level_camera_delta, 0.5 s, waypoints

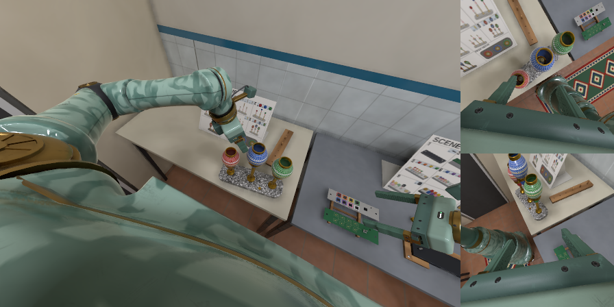R 393 427 109, -49 73 47, 69 0 72, 95. L 30 388 321, 35 93 11, 31 0 -95, 80. Base. Head 28 56. Camera 756, 0 83 56, 100 0 0

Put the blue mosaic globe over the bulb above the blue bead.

done
